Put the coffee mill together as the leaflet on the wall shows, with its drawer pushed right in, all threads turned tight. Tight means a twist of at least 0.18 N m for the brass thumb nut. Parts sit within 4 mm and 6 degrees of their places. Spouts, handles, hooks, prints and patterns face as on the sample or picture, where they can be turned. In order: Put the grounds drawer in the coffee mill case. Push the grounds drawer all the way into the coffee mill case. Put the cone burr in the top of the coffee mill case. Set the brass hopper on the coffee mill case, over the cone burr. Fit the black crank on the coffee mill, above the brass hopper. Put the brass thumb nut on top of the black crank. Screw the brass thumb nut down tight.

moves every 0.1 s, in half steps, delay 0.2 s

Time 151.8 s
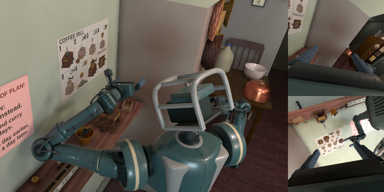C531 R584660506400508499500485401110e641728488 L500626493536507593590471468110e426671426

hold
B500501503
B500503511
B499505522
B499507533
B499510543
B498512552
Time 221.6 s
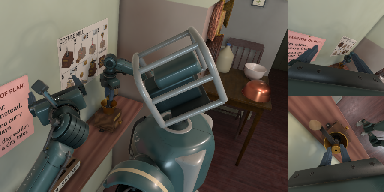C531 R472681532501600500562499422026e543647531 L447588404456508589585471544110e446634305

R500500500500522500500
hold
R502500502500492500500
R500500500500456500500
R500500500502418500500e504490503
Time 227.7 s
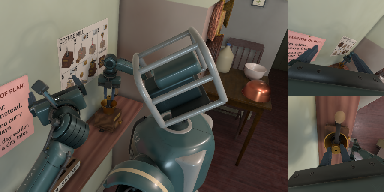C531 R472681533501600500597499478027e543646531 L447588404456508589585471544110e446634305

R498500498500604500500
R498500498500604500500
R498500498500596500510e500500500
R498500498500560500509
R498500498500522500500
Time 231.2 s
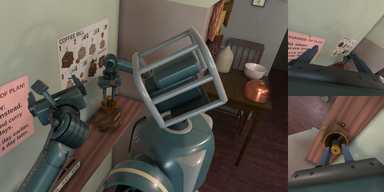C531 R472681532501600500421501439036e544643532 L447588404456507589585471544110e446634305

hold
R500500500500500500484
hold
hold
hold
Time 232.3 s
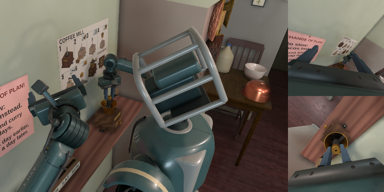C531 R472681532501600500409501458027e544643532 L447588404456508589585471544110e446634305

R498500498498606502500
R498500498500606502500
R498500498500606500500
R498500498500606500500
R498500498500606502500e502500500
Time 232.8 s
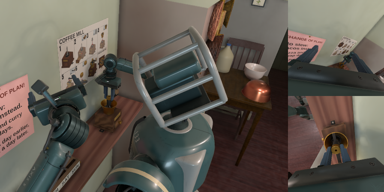C531 R472681532502600500415501553027e544644531 L447588404456508589585471544110e446634305

R498500498500606502500
R498500498500606500500
R498500498500606500500
R498500498500606502500
R498500498500606502500e502500500
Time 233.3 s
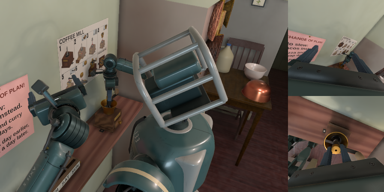C531 R472681532502600500489500599027e544644531 L447588404456508589585471544110e446634305

R498500498500606500500
R498500498500606500500
R498500498500606500500
R498500498500604500500
R498500498500604500500
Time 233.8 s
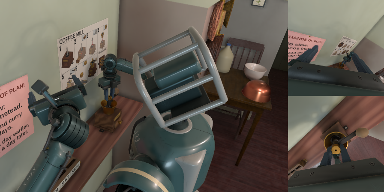C531 R472681532502600500583499555027e543646531 L447588404456508589585471544110e446634305

R498500498500606500500e502500500
R498500498500606500500
R498500498500606500500
R498500498500606500500
R498500498500606500500
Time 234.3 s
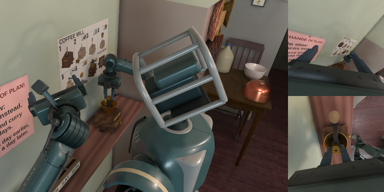C531 R472681532501600500596499471027e543646531 L447588404456508589585471544110e446634305

R498500498500606500500
R498500498500600500510
R498500498500562500509
R500500500502522500500
hold
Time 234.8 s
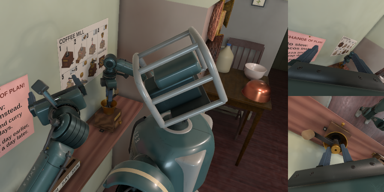C531 R472681532501600500531499405036e542648530 L447588404456507589585471544110e446634305

R502500502500492500500
R500500500500454500500
R500500500500416500500e504490503
R500500500500398500500
R500500500500394500500
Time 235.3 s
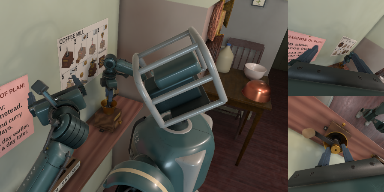C531 R472681532501600500551500414036e543648531 L447588404456507589585471544110e446634305

R500500500500392500500
R500500500500392500500
R500500500500394498500
R500500500500394498500
R500500500500394500500e502488502
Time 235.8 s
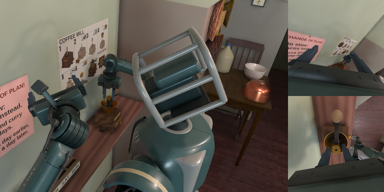C531 R472681532501600500600499507036e543647531 L447588404456507589585471544110e446634305

R500500500500394500500
R500500500500394500500
R500500500500394500500
R500500500500394500500
R500500500500394500500
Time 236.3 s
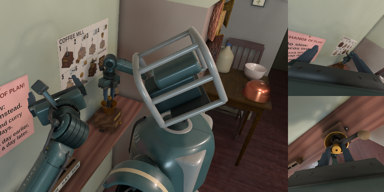C531 R472681532501600500548499588036e544645531 L447588404456507589585471544110e446634305

R500500500500394500500
R500500500500394500500
R500500500500392500500
R500500502500392500500
R500500502502394500500e500488502
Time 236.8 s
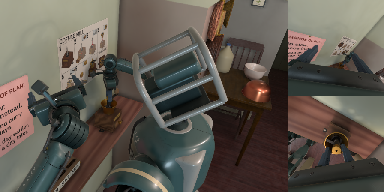C531 R472681532501600500451501587036e544644531 L447588404456507589585471544110e446634305

R500500500502394500500
R500498498500394500500
R500500498500394500500
R500500500500394500500
R500500500500394500500
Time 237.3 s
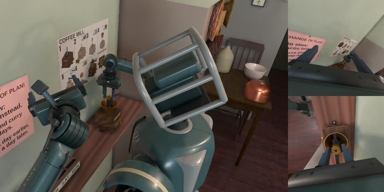C531 R472681532501600500401501515036e544643532 L447588404456507589585471544110e446634305

R500500500500392500500
R500500500500400500500
R500500502500440500500
R500500502502478500500
R500500500
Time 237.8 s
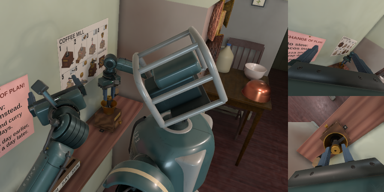C531 R472681532501600500432500427036e544643532 L447588404456507589585471544110e446634305

R500500498500500500484
R500500500
hold
hold
hold
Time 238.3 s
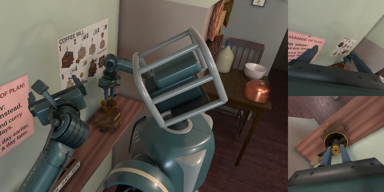C531 R472681532501600500433501426026e544643532 L447588404456507589585471544110e446634305

R498500498500500500492
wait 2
R498500498500544500500
R498500498500590500500
R498500498500606500500e500498500
R498500498500608500500
R498500498500608502500
R498500498500608502500
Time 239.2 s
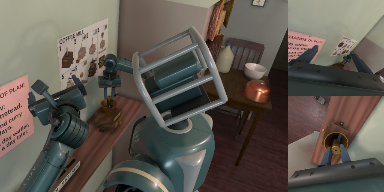C531 R472681532502600500401502489026e544643532 L447588404456507589585471544110e446634305

R498500498500606502500
R498500498500606502500
R498500498500606502500
R498500498500606502500e504500501
R498500498500608502500
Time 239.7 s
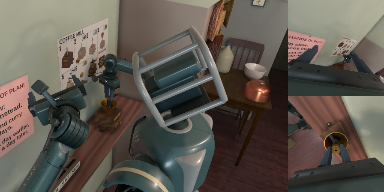C531 R472681532502600500438501578026e544644531 L447588404456508589585471544110e446634305

R498500498500608502500
R498500498500606502500
R498500498500606502500
R498500498500606502500
R498500498500606500500e500500500
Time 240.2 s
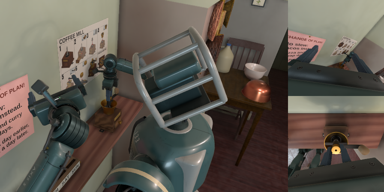C531 R472681532502600500523500597026e544645531 L447588404456508589585471544110e446634305

R498500498500608500500
R498500498500608500500
R498500498500606500500
R498500498500606500500
R498500498500606500500
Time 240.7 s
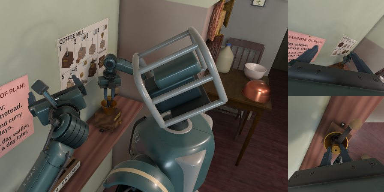C531 R472681532501600500597499523026e543646531 L447588404456508589585471544110e446634305

R498500498500608500500
R498500498500608500500e500500500
R498500498500606500500
R498500498500606500500
R498500498500600500510
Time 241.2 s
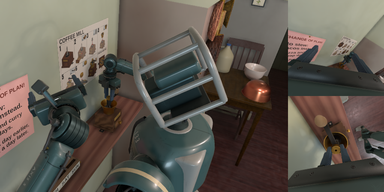C531 R472681533501600500578499437026e543647531 L447588404456508589585471544110e446634305

R498500498500562500500
hold
hold
R502500500500492500500
R500500500500456500500
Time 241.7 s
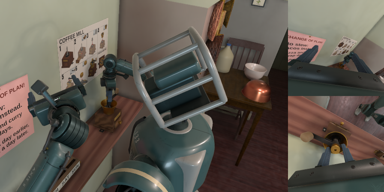C531 R472681532501600500531499405036e543648531 L447588404456507589585471544110e446634305

R500500500500414500500
R500500500500394500500
R500500502502392500500
R500500500500392500500e504488503
R500500500500392500500
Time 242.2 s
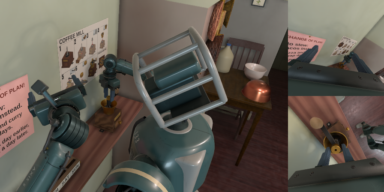C531 R472681532501600500587499451036e543647531 L447588404456507589585471544110e446634305

R500500500500392500500
R500500500500392500500
R500500500500392500500
R500500500500390500500
R500500500500392500500
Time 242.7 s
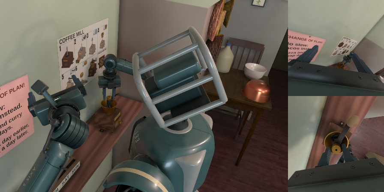C531 R472681532501600500592499540036e543646531 L447588404456507589585471544110e446634305

R500500500502392500500
R500500500502392500500
R500500500500392498500e502488502
R500500500500390498500
R500500502500390500500
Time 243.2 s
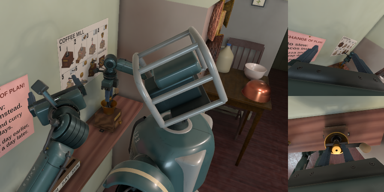C531 R472681532501600500513500599036e544645531 L447588404456507589585471544110e446634305

R500500500500392500500
R500500500500392500500
R500500500500390500500
R500500500500392500500
R500500500500392500500
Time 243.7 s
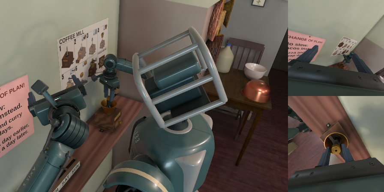C531 R472681532501600500415501553036e544643532 L447588404456507589585471544110e446634305

R500500500502392500500
R500500500502392500500
R500500500500390500500
R500500500500392500500e504494501
R500500500500392500500
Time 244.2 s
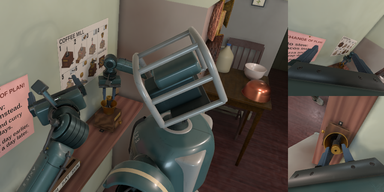C531 R472681532501600500411501455036e544643532 L447588404456507589585471544110e446634305

R500500500500392500500
R500500500500400498500
R500500500500438500500
R500500500500476500500
hold
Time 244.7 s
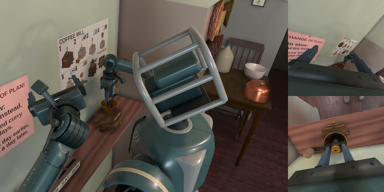C531 R472681532501600500475500403036e544642532 L447588404456507589585471544110e446634305

R500500500500500500484
hold
hold
hold
hold
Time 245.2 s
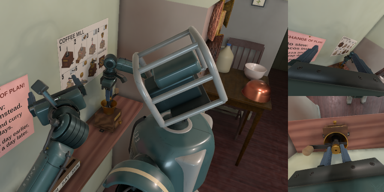C531 R472681532501600500480500402027e544642532 L447588404456507589585471544110e446634305

hold
R500500498500544500490
R500500498500588500500
R500500498500602500500e502498500
R500500498500602500500
R500500498500604500500
R498500498500604500500
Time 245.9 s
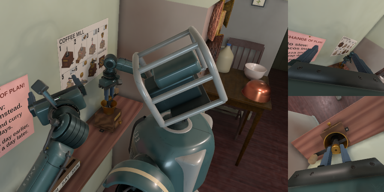C531 R472681533501600500428501431027e544642532 L447588404456508589585471544110e446634305

R498500498500604500500
R498500498500604500500
R498500498500604500500
R498500498500604500500e502500500
R498500498500604500500
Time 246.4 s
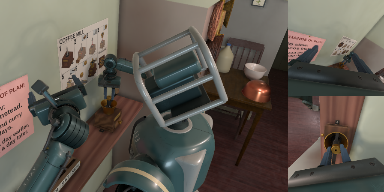C531 R472681533501600500401501512027e544644531 L447588404456507589585471544110e446634305

R498500498500604500500
R498500498500604502500
R498500498500604502500
R496500497500602500500
R496500497500602500500e498500500
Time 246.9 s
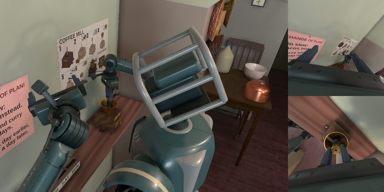C531 R472681533501600500463501593027e544644531 L447588404456508589585471544110e446634305

R496500497500602502500
R498500500500602502500
R498500500500604500500
R498500500500604500500
R498500500500602500500
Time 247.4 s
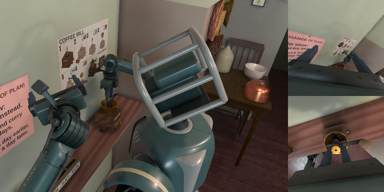C531 R472681532502600500555499583027e544645531 L447588404456507589585471544110e446634305

R498500500500598500500
R498500500502578500500e500500500
R498500500502556500500
R498500500500546500500
R500500500500492500500
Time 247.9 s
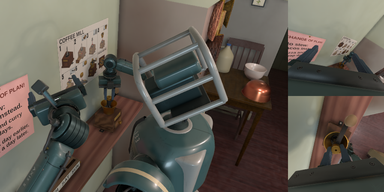C531 R472681532501600500598499519027e543646531 L447588404456507589585471544110e446634305

hold
hold
hold
hold
R500500500500514500500
R500500500500528500500
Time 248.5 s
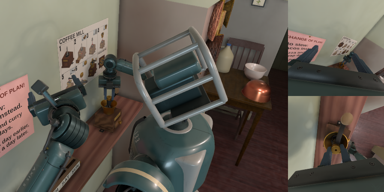C531 R472681532501600500599499513027e543646531 L447588404456507589585471544110e446634305

R500500500500536500500
R500500500500534500500
R500500500500522500500
hold
hold
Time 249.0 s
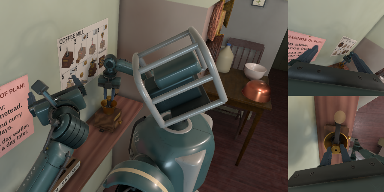C531 R472681532501600500600499491027e543647531 L447588404456507589585471544110e446634305

R500500500500516500500
R500500500500530500500
R500500500500522500500
hold
hold
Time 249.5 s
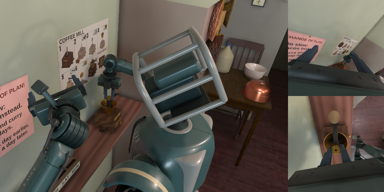C531 R472681532501600500597499475027e543647531 L447588404456507589585471544110e446634305

R500500500500502500514
hold
hold
hold
R500498500500502500504
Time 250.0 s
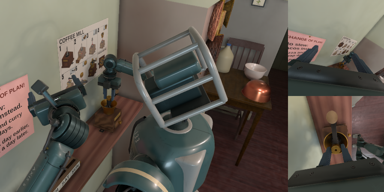C531 R472681532501600500597499474036e543647531 L447588404456507589585471544110e446634305

R500486500
R502470498500500500509e499480504
R510456489504498503500e511462508
R522448477507500507509e529466507
R541452460510500512500e550472506
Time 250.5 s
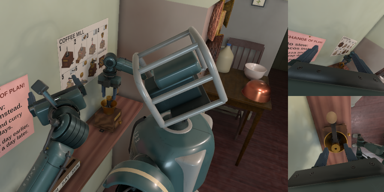C531 R472678532502600500596499473053e543645531 L447588404456507589585471544110e446634305

R557462444514500514509
R562466437516500517500
R561466437516500517507
R553470444514500514500
R546474453512500512500
